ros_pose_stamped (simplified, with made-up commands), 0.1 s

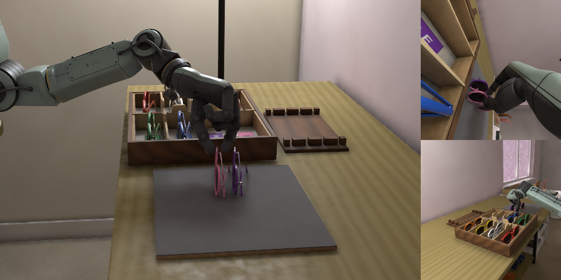R 608 -280 75, -6 -72 -69, 94 -26 20, 2, tips 20 41 149, 22 70 151, 8 53 89, -13 48 80. Base. Camera 426 -1301 467, 15 93 -35, 99 -16 0
pose: {position: {x: 0.6078, y: -0.2795, z: 0.0745}, orientation: {x: 0.755, y: 0.524, z: -0.249, w: 0.305}}
gripper: {position: 0.0018}
thumb: {thumb_x: 0.0199, thumb_y: 0.0405, thumb_z: 0.1486}
index: {index_x: 0.0217, index_y: 0.0700, index_z: 0.1505}
middle: {middle_x: 0.0084, middle_y: 0.0528, middle_z: 0.0894}
ring: {ring_x: -0.0134, ring_y: 0.0480, ring_z: 0.0796}
base: {forward: 0.0000, left: 0.0000, turn_left: 0.000}

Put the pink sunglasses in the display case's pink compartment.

pose: {position: {x: 0.6074, y: -0.2788, z: 0.0695}, orientation: {x: 0.755, y: 0.525, z: -0.248, w: 0.305}}
gripper: {position: 0.0003}
thumb: {thumb_x: 0.0189, thumb_y: 0.0445, thumb_z: 0.1486}
index: {index_x: 0.0217, index_y: 0.0640, index_z: 0.1505}
middle: {middle_x: 0.0083, middle_y: 0.0529, middle_z: 0.0894}
ring: {ring_x: -0.0134, ring_y: 0.0486, ring_z: 0.0793}
